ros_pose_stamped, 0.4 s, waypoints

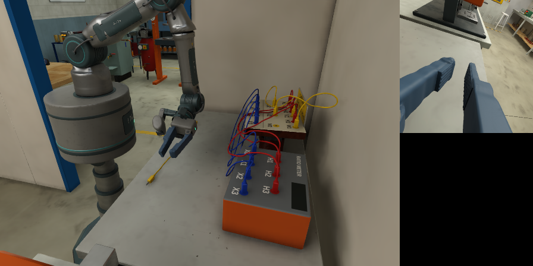R 370 -335 103, -35 -86 -37, -93 35 5, 21. Base. Camera 503 -1032 532, -2 89 -46, 100 1 -2
pose: {position: {x: 0.3695, y: -0.3351, z: 0.1027}, orientation: {x: 0.481, y: -0.672, z: 0.302, w: 0.475}}
gripper: {position: 0.0206}
base: {forward: 0.0000, left: 0.0000, turn_left: 0.000}

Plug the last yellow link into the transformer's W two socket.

pose: {position: {x: 0.3184, y: -0.3493, z: 0.0463}, orientation: {x: 0.553, y: -0.605, z: 0.310, w: 0.482}}
base: {forward: 0.0002, left: 0.0000, turn_left: 0.000}
